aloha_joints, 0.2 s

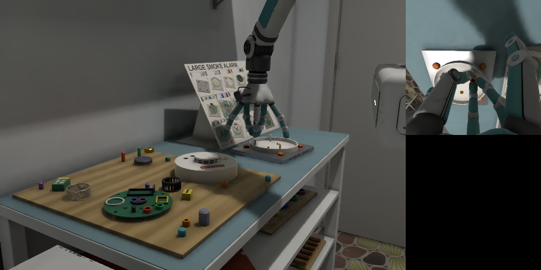R joints 47 51 87 1 43 24, 471 -435 68, 0 1 -100, 32 -95 -1, 9, tips 0 -12 147, 89 -29 145, 7 10 147, -8 10 147, -89 -29 145. Torso joints 753. Base. Camera 187 655 326, 38 -90 -23, -92 -39 0
[0.818, 0.886, 1.518, 0.016, 0.747, 0.417, 0.06, 0.000, -0.012, 0.147, 0.089, -0.029, 0.145, 0.007, 0.010, 0.147, -0.008, 0.010, 0.147, -0.089, -0.029, 0.145, 0.753, 0.000, 0.000, 0.000]

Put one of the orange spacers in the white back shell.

[0.823, 0.904, 1.501, 0.010, 0.734, 0.430, 0.00, 0.000, -0.005, 0.143, 0.089, -0.029, 0.145, 0.003, 0.005, 0.144, -0.003, 0.005, 0.143, -0.089, -0.029, 0.145, 0.753, 0.000, 0.000, 0.000]
